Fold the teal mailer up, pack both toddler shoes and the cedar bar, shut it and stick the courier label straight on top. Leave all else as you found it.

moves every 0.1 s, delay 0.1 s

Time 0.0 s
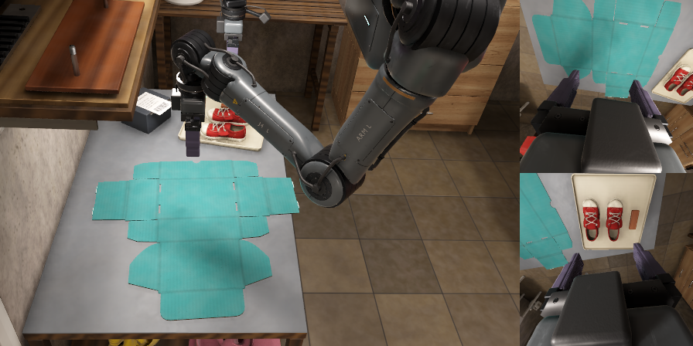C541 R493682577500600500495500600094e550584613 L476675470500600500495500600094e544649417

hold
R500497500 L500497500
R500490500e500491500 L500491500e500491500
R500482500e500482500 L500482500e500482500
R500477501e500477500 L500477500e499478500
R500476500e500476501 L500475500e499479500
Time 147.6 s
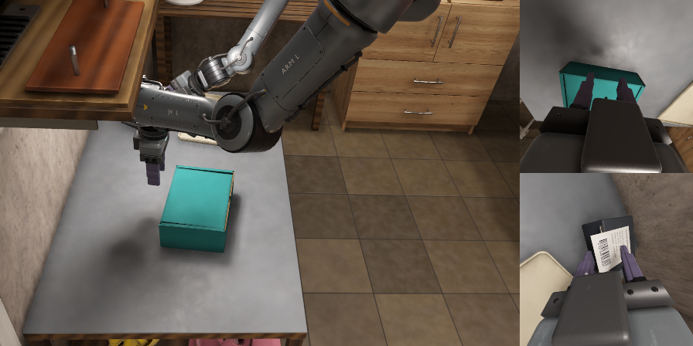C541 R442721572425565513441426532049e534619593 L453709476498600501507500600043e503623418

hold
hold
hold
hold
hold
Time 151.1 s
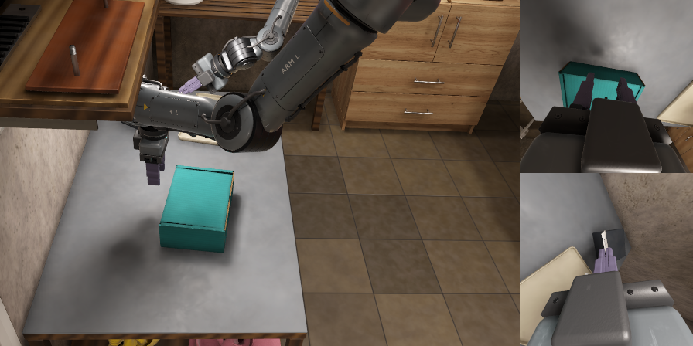C541 R459698556425565509439426529000e543609603 L452709476498600501507500600043e503623418

R527498436500487500500
R528498435500487500500
R528498435500487500500e508518476
R526498434500487500500e506518474
R521499434500489500500e506520468
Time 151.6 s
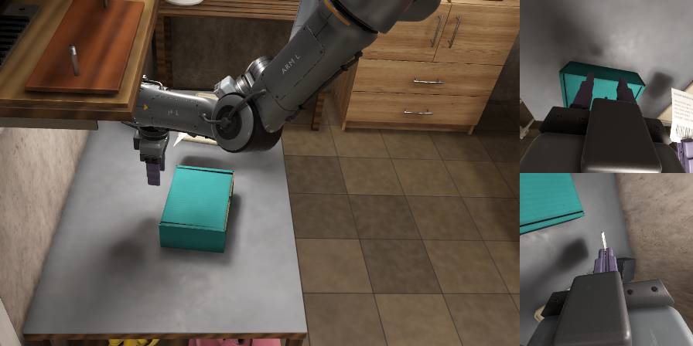C541 R477697517425565489434426511000e549618591 L453709476498600500507500600043e503623418

R515501434500491500500
R503504434
R493506437499498500500
R490505448
R492504463500500500500
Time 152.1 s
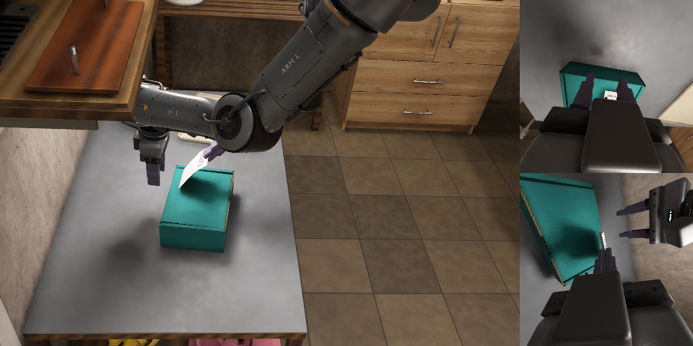C541 R481698482427565480433426504000e551631567 L453709476498600500507500600043e503623418

R497502481
hold
R500500501
hold
R500501500
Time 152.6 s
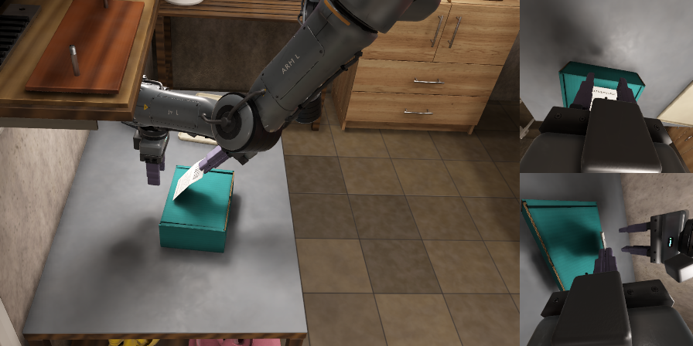C541 R480699475427565481433426504000e551634557 L453709476498600501507500600043e503623418

R500507500 L502500500500500501500
R500513500 L504500501
R505515500 L505501501
R511515499 L505503500
R513516499 L510507499
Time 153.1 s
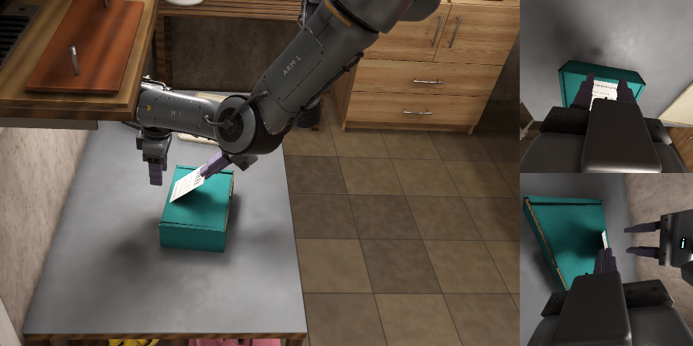C541 R481705475426565481433426504000e551634556 L454709476497600501507500600043e504624417

R511517498 L517510498
R509517499 L522514498
R508517499 L525516498
R506517500 L522516498
R503514500 L517515498
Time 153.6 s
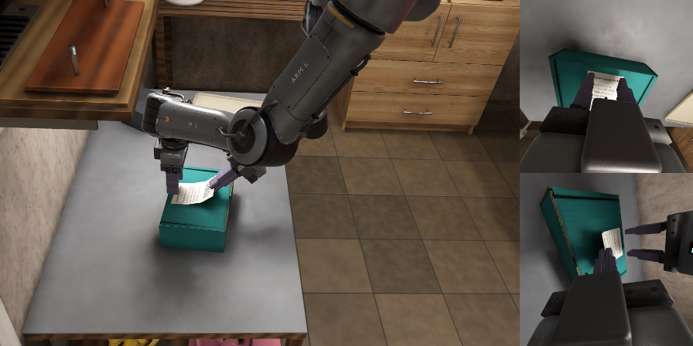C541 R487714474426565480433426505000e553634552 L465716476497600500507500600043e510627413

R501508500 L510513499
L506511500
L502508499
L501506500
L500504500
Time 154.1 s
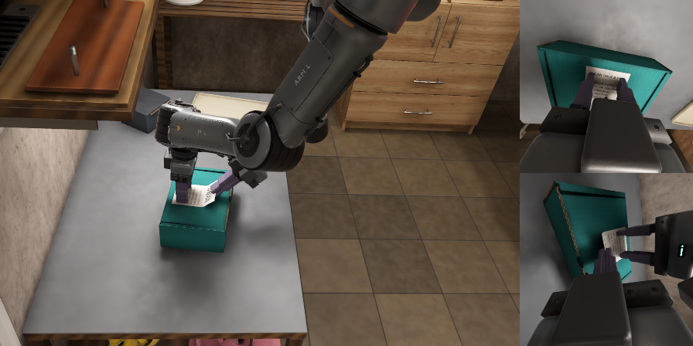C541 R487717474427565480433426505000e553634550 L469722475497600500507500600043e513628412

L500504500
hold
hold
R500500500500500500520
hold
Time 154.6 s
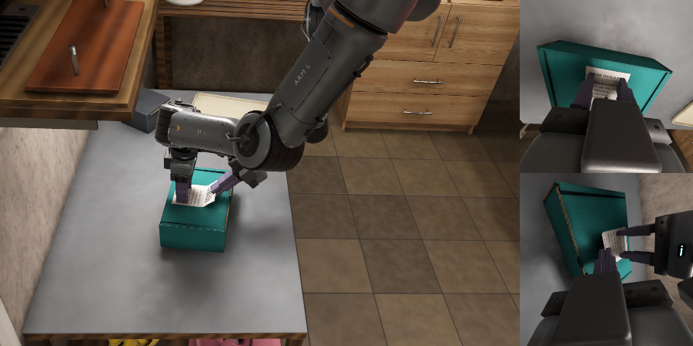C541 R487717474426565480433426505000e553634550 L469722475497600500507500600043e513628412

hold
hold
hold
hold
R504497502
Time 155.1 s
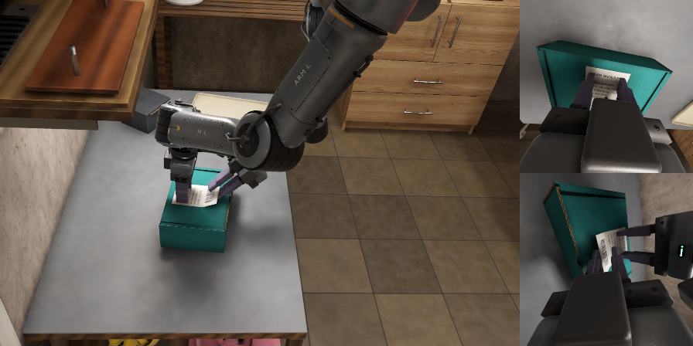C541 R487717474427565480433426505020e552634550 L469722475497600500507500600043e513628412

R510491504e503499509
R519487509
R526487516
R531488526
R532487537
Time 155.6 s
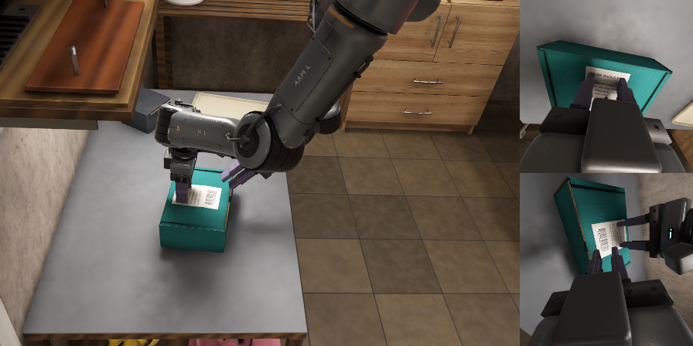C541 R497712479427565480433426505020e556633557 L469722475497600500507500600043e513628412

R526487547 L501501500
R514488554 L503496500
R505489557 L511494499
R502490557e492474548 L521496497e511503488
R503491550 L524502497e510503489
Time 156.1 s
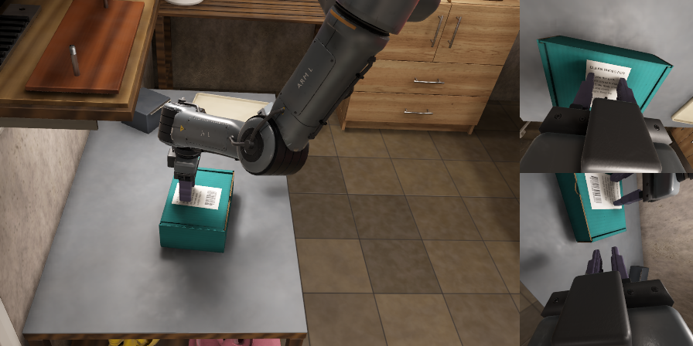C541 R505705508427565480433426504020e561622581 L472720475497600501507500600043e514629411

R502493541 L516507498
R501495527 L506508499
L502506500
R500500501 L502502500
L504496499
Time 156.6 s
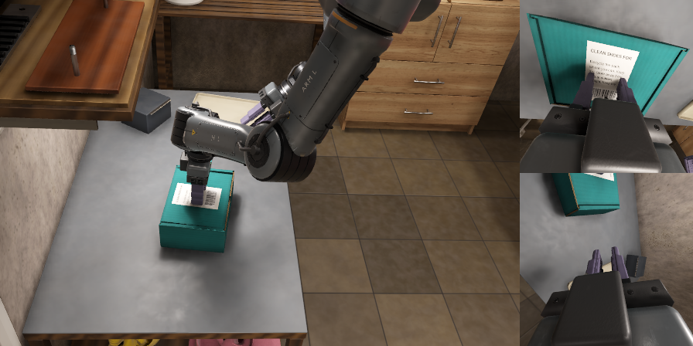C541 R505702523427565480433426505020e557613596 L478722475497600500507500600044e517630408

L512494499
L522496498
L523502497
L516507498
L506508499
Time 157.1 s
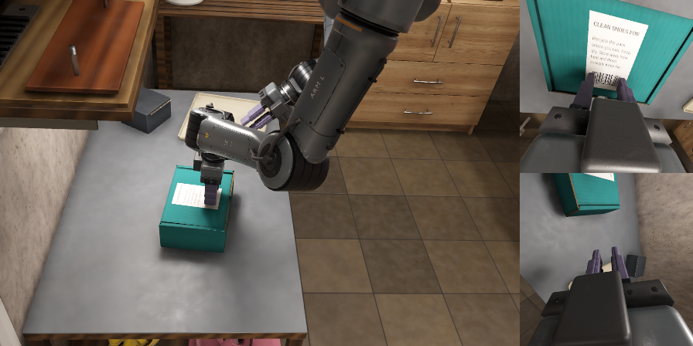C541 R506702523427565480433426505020e557613596 L487722474497600500507500600043e522631404

L501506501
L500496499
L500481495501500501500e505499488
L498471482503500504500
L496472463505500507500
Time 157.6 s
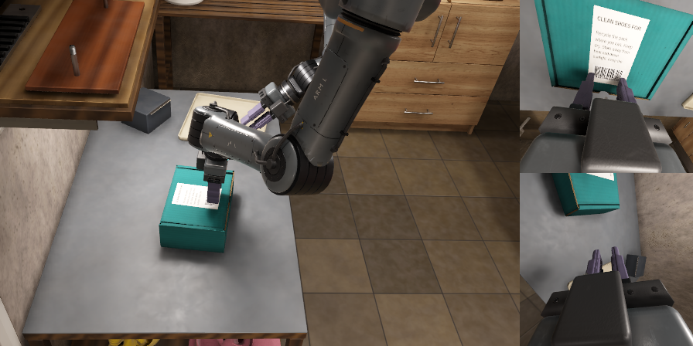C541 R505702523427565480433426504020e557613596 L488717473495600502507499600043e524631402

L496475451506500508500
L496476450507500508500
L495476452507500509500e510465435
L496477453507500509500
L496480458506500508500
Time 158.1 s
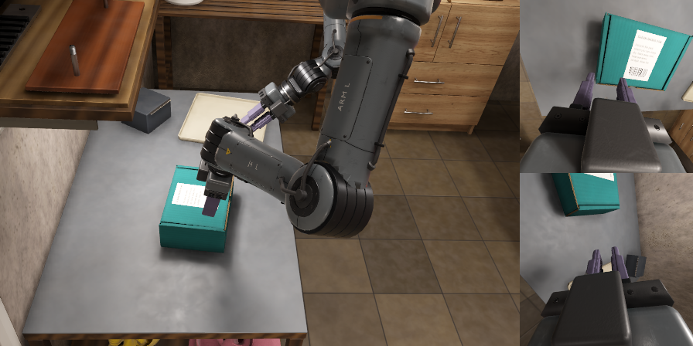C541 R505702523427565480433426505020e557613596 L486703447479597513508489599043e532619370

L497484467505500506500
L498489479504500504500
hold
L500499499
hold
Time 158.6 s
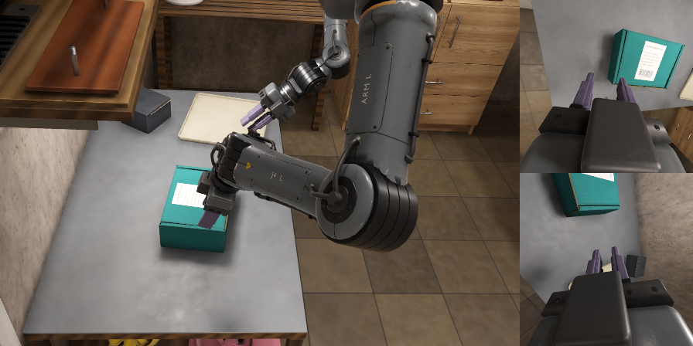C541 R505702523427565480433426505020e557613596 L486697434472594519509483598043e539605353

hold
hold
hold
hold
hold
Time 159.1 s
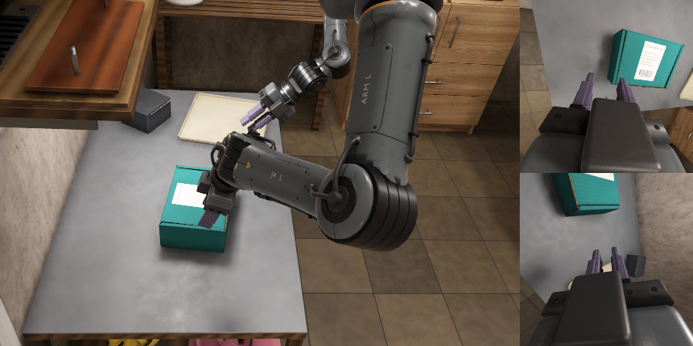C541 R505702523427565480433426505020e557613596 L486697434472594519509483598043e539605353

hold
hold
hold
hold
hold
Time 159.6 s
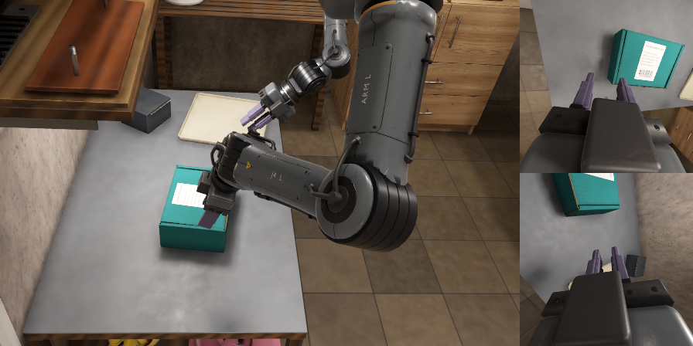C541 R505702523427565480433426505020e557613596 L486697434472594519509483598043e539605353

hold
hold
hold
hold
hold
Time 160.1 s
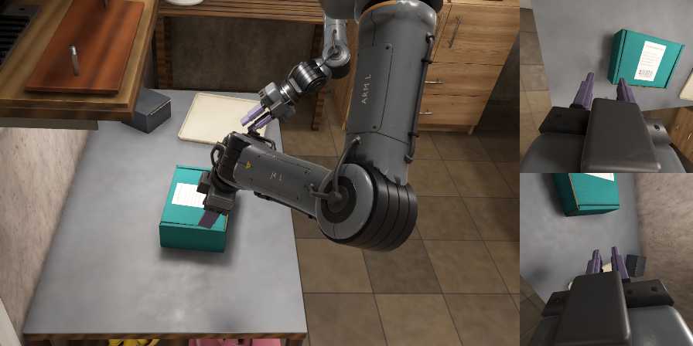C541 R505702523427565480433426505020e557613596 L486697434472594519509483598043e539605353

done
